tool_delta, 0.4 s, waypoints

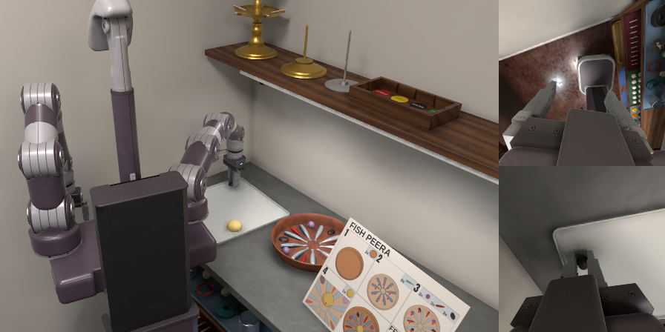R -34 1092 1839, -1 100 0, 58 0 -81, 22. L -552 982 1364, 0 100 -1, 98 0 20, 94. Base. Camera 1118, 1 48 88, 100 -3 0

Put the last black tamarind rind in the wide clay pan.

R495561443500501517498 L499499500500500499500 B500500500
